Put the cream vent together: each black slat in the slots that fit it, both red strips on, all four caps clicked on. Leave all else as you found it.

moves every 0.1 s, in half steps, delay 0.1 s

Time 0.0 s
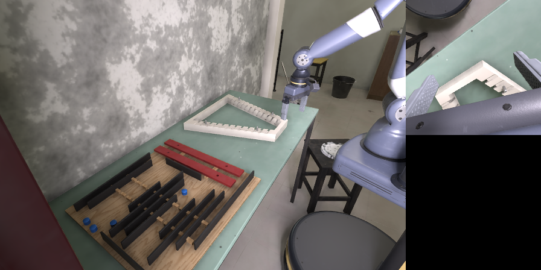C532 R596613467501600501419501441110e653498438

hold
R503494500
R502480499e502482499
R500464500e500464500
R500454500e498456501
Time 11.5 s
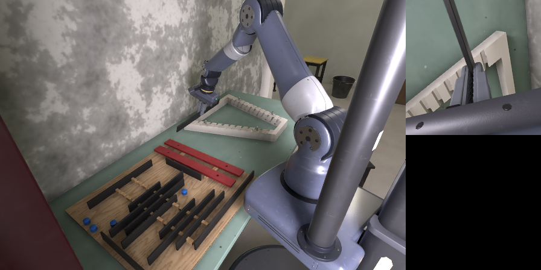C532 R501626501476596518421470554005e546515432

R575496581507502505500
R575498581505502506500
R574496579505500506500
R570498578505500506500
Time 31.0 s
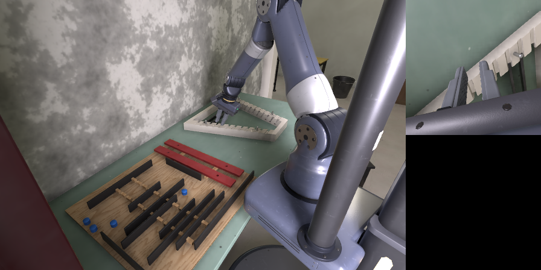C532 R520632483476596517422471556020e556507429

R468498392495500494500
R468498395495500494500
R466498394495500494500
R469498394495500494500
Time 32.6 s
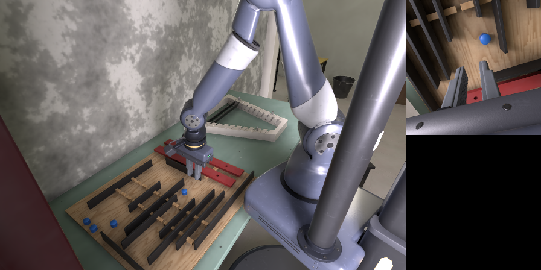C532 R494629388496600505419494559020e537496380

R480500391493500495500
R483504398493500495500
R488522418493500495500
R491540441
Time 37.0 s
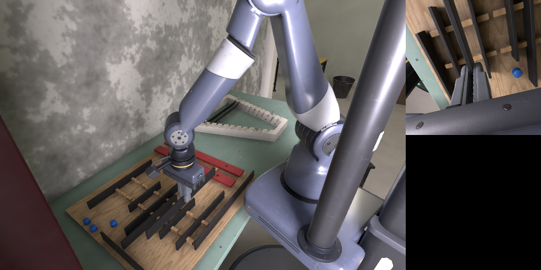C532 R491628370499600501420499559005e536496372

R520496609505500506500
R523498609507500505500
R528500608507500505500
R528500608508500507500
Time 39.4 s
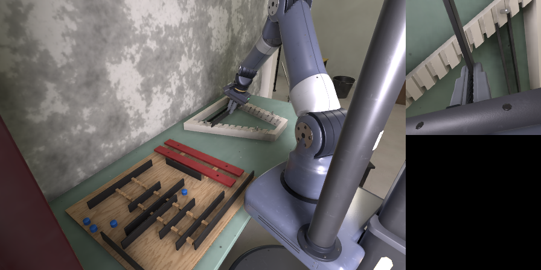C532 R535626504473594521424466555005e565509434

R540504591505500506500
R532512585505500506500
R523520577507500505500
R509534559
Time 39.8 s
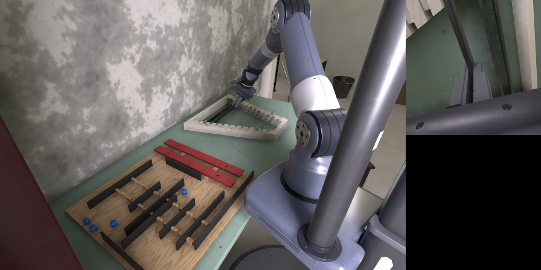C532 R543627524469592524425461553005e571519445

R497542541
R490540523
R489528512
R492514503501500502500
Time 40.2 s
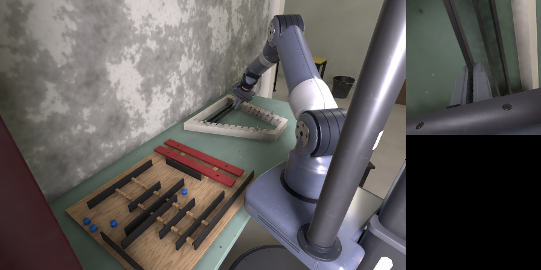C532 R543636534468591526425459553005e571530452

hold
hold
hold
hold
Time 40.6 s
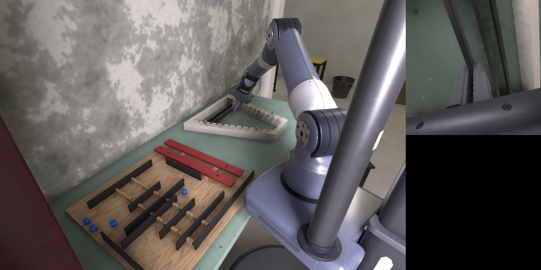C532 R542638535468591526426458553005e570531453

hold
R502498496
R501496494
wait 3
R497504500
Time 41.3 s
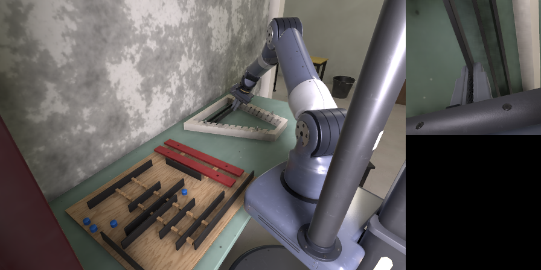C532 R542638534468591526426458553005e570531453

R496510501
R496514501
R496512501
R493508498
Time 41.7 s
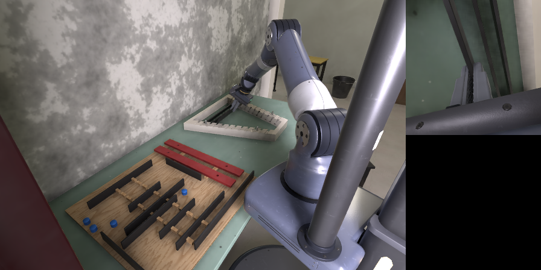C532 R541640534468591526426459553005e570533454

R493506495
R495506497
R494508499
R494514502
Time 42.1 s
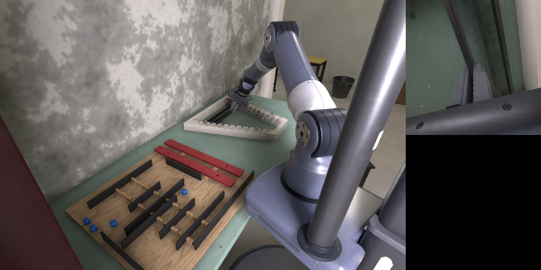C532 R540642534468591526426458553005e569534454

R494518502498498501500
R494520505497498502500
R494518505
R495514504500500503500
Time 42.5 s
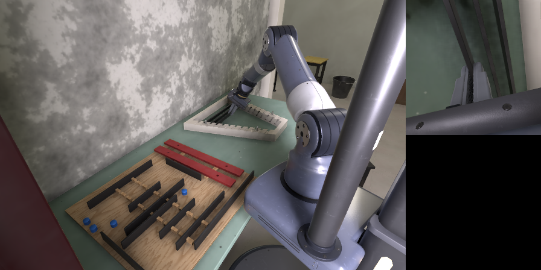C532 R539646536467591525426459552005e568538456

R497508502
R500504500
R499500498500500500500
R500498497
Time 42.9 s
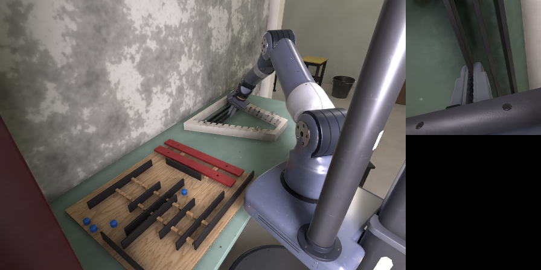C532 R538649536466591524426458552005e568540457

hold
R502498499500500500510
R502498499500500500507
hold
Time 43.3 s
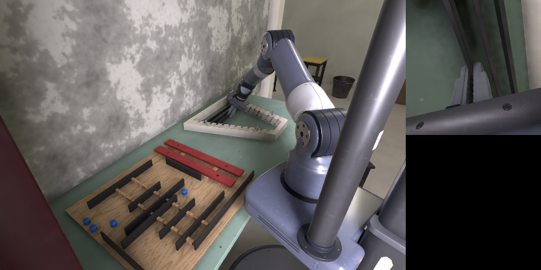C532 R538649536466591524426458552006e568541457

hold
hold
hold
R506482495
R513464490
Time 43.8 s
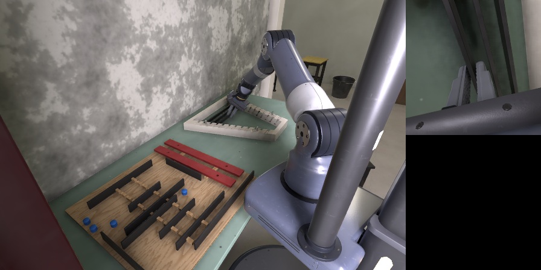C532 R538648536466591524426458552012e568541457

R517448479
R512440470499500498508
R492446455498500497500
R469458438496500495500
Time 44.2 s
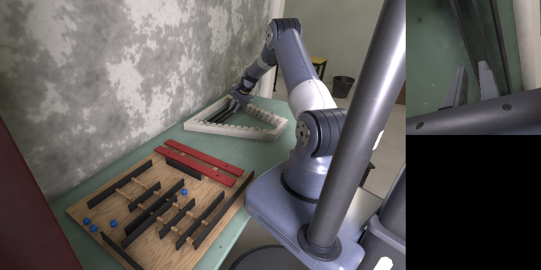C532 R540637531466591524426459553020e570531453

R449474426496500495500
R436484420495500494500
R431492420495500494500
R428496419495500494500
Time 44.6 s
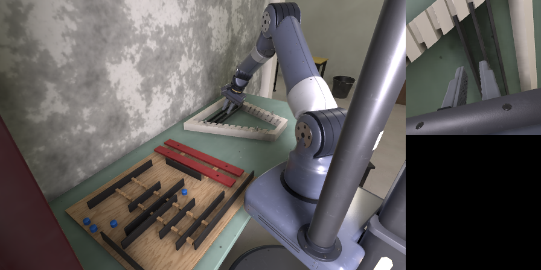C532 R527632514471593521424464554020e561518442

R428498416495500494500
R425498416495502494500
R427496418495502494500
R427496418495500494500
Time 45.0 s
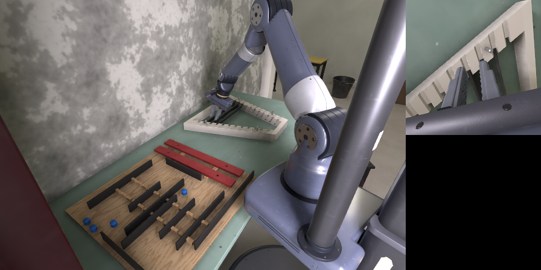C532 R513632498475595519423469556020e554514436

R428498419495500494500
R428496419495500494500
R427496418495500494500
R430498418493500495500
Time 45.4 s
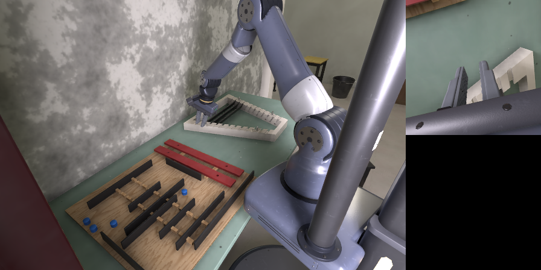C532 R495631479481597515421475557020e541511425

R425498416493500495500
R427496418495500494500
R427496418495500494500
R428496419495500494500
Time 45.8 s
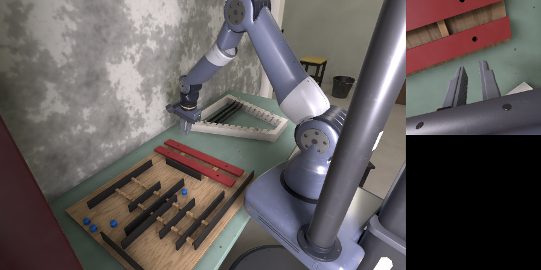C532 R481631463485598512420481557020e534511418

R427496418495500494500
R430496418495502494500
R430496418495502494500
R428496419493500495500
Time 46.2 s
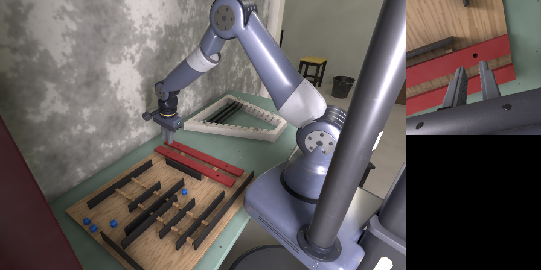C532 R464630445490599509420487559020e525513410

R428496419493500495500
R429496421495500494500
R430496418495500494500
R430498418493500495500
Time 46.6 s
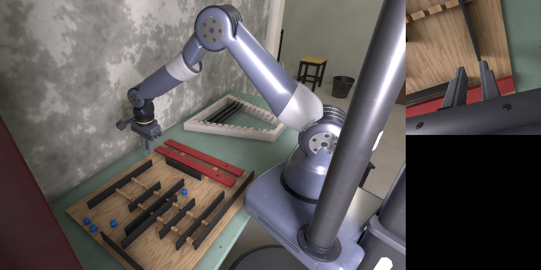C532 R448630428495600506420493559020e515518402

R433502423493500495500
R440510431496500495500
R450522443498500497500
R458534454498500497500
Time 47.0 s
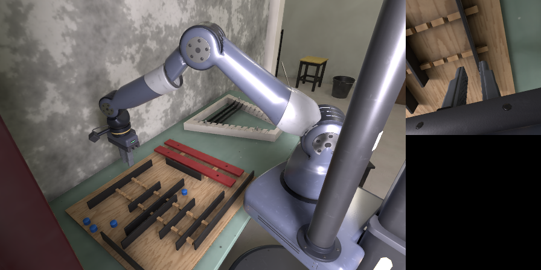C532 R434632412499600502420498560020e506527394

R476536473
R493530491
R500516497498500501500
hold
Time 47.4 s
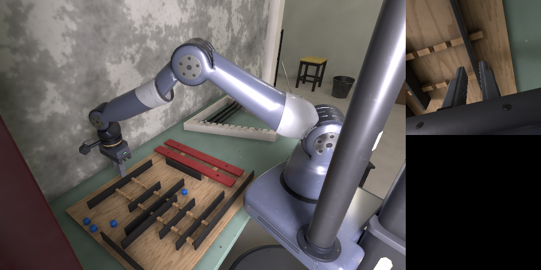C532 R430639407501600501420500560020e500535392

hold
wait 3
R504496502
hold
R504498502
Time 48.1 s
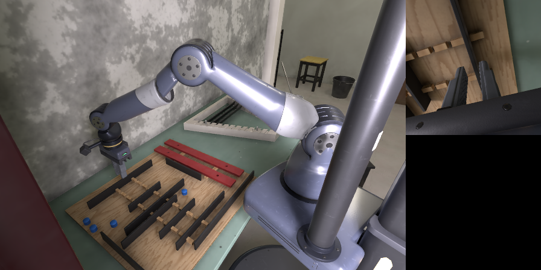C532 R430639407501600501420500560020e500536392

hold
hold
R500508500
R500520500
R502528499
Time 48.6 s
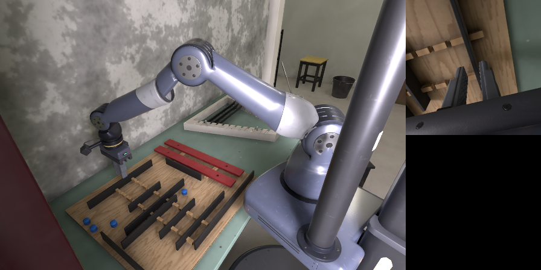C532 R430640407501600501420500560020e500536392

R503530500
R503526500
R503520500
R502510499
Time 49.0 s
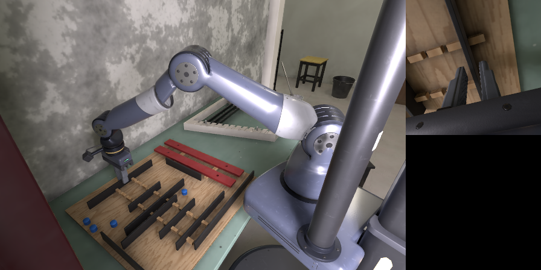C532 R430647407501600501420500560020e498540392

hold
hold
R503498500501498502480
hold
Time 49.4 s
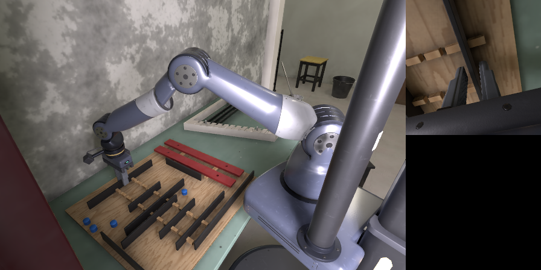C532 R430648407501600501420500560020e498541392

R503498500498500501500
hold
hold
R502500499500500500500
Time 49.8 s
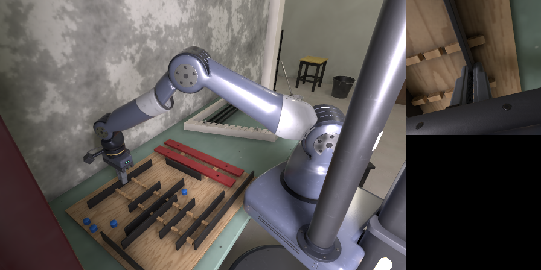C532 R430648407500600501420500560005e498540393

hold
R502498499
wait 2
R503482500
R503462500
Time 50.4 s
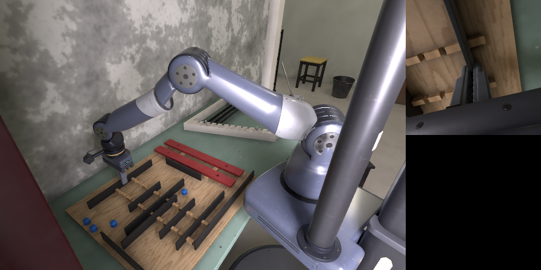C532 R430648407501600501420500560005e498540392

R503442500
R508432504
R522430518501500502500
R537438534502500503500
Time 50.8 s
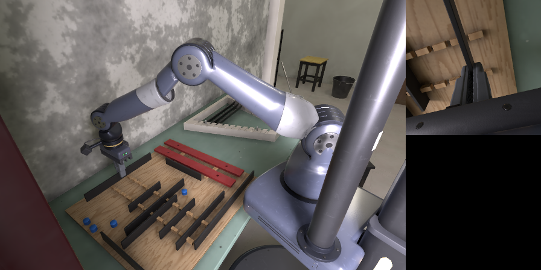C532 R430638408500600501420500560005e501534392

R554454549502500503500
R567468562504500505500
R575482571505500506500
R579492573507500505500
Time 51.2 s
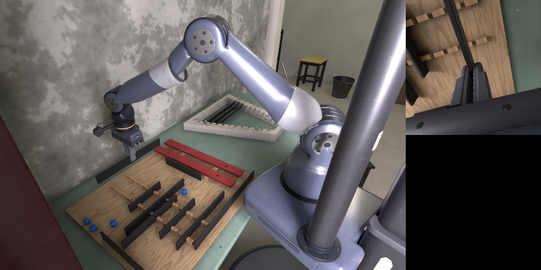C532 R440628418497600503420496559005e510521396

R581498576507500505500
R581498576505500506500
R581498576505500506500
R581498576507500505500
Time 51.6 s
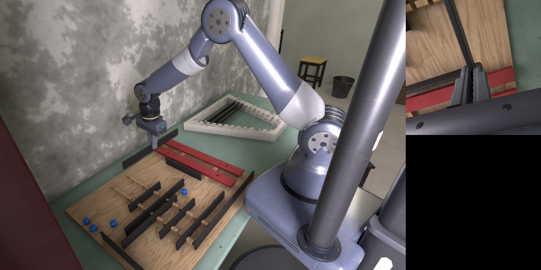C532 R457627434492599506420490559005e521513403

R581498576507500505500
R582496578505500506500
R581496576505500506500
R582496578507500505500
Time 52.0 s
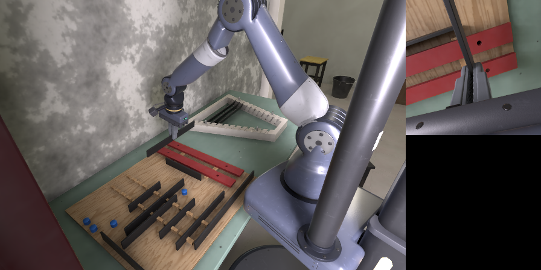C532 R474627450488599510420484558005e531508410

R581498576507500505500
R580498577505500506500
R580498574505500506500
R581498576507500505500
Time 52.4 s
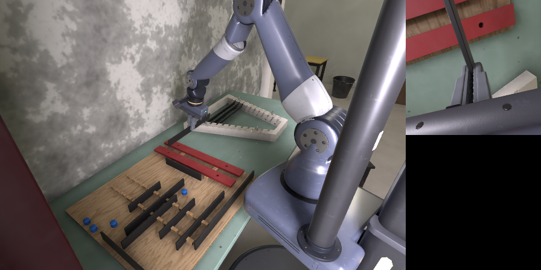C532 R491626467483598514421479557005e541506417

R581496576507500505500
R580498574505500506500
R581498576506500508500
R581498576508498507500
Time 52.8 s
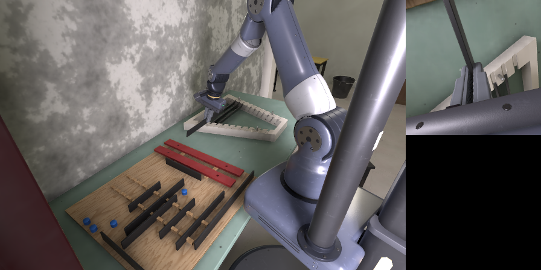C532 R509626484479596517422473556005e551506425

R581496576507498505500
R580496574505500506500
R581496576505500506500
R580496574507500505500
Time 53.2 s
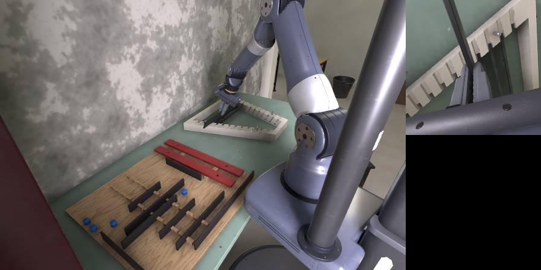C532 R526626500474594521423467555005e561509432

R576500573507500505500
R573502572505500506500
R563510570505500506500
R554520564505500503500
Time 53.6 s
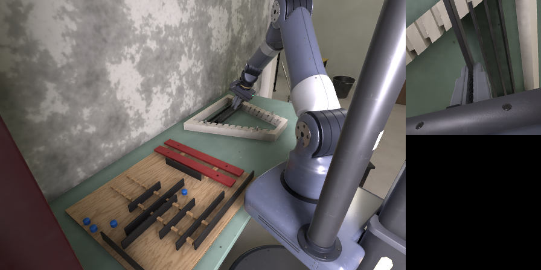C532 R542626516470592524424462553005e570514440

R531534552504500502500
R511544540
R497542522501500502500
R493530511
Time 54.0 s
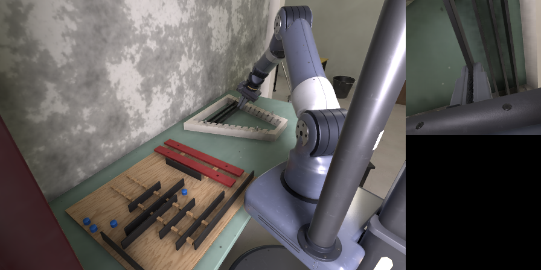C532 R549633528468591526425459552005e574524449

R494514502
R497504500
hold
hold
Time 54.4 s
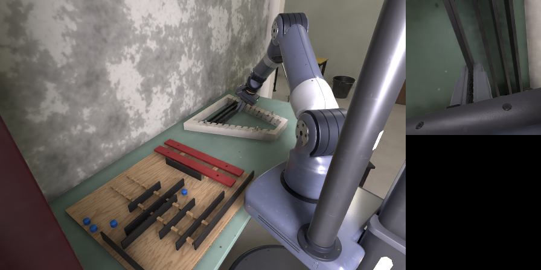C532 R548638530467591526425458552005e574528451

hold
hold
R499498496
hold
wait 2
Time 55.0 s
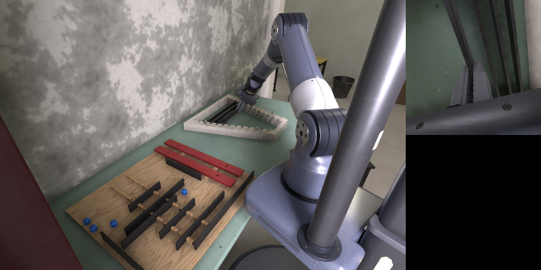C532 R548638530467591526425458552005e574528451

R499502498
R496508501503502500500
R496510501
R496510501500500500500
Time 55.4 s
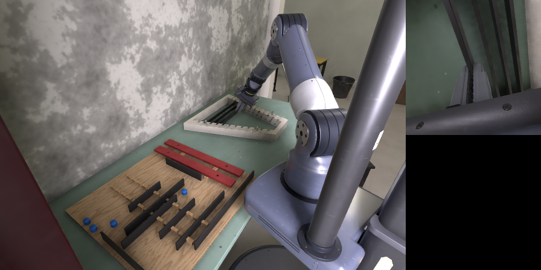C532 R547639530467591527426458552005e573528452

R494508499
R494508499
R496508498
R496510501
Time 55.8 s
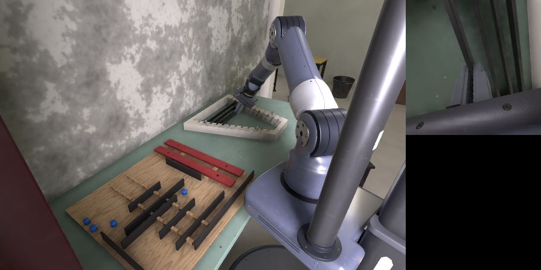C532 R546642530467591527426458552005e573530453

R496512501
R494516502498498501500
R492518503497498502500
R492518503
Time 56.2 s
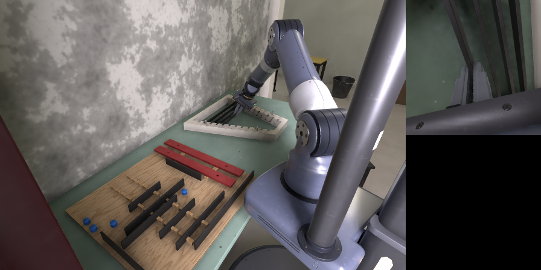C532 R545645531467591526426458552005e572532454

R492514503498500501500
R496510501
R497504500
hold
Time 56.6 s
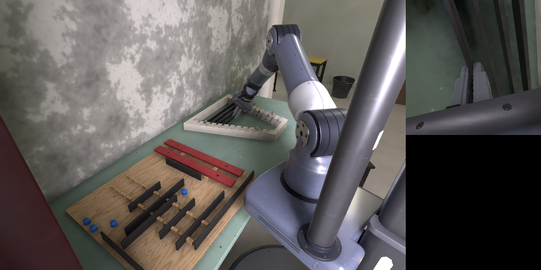C532 R544648532466591524426458552005e571536456

hold
R500498497501500502510
R500498497501500502507
hold
hold
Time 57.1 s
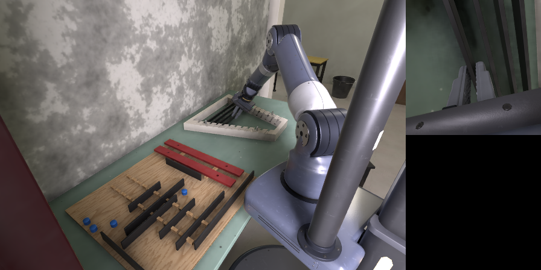C532 R544648532465591524426458552012e571536456

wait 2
R506484495
R513466490
R518448481
R516442469499500498508
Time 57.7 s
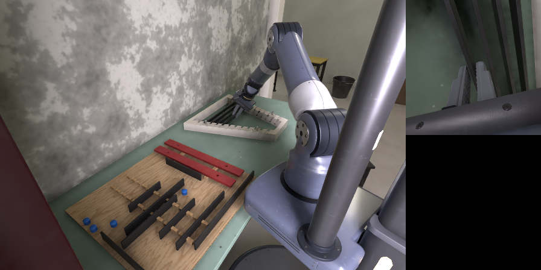C532 R546644531465591525426458552012e573531453

R501446450498500497500
R482458430496500495500
R465474415496500495500
R456484410495500494500
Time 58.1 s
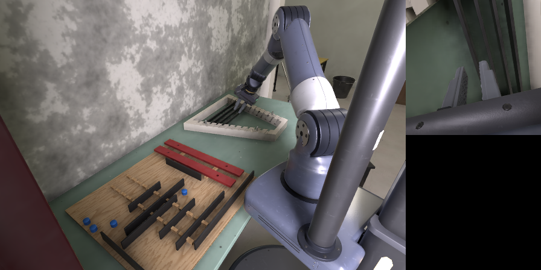C532 R545634521467592524425460553020e572521447

R451492406495500494500
R446496403495500494500
R444498401495500494500
R446498403494502492500
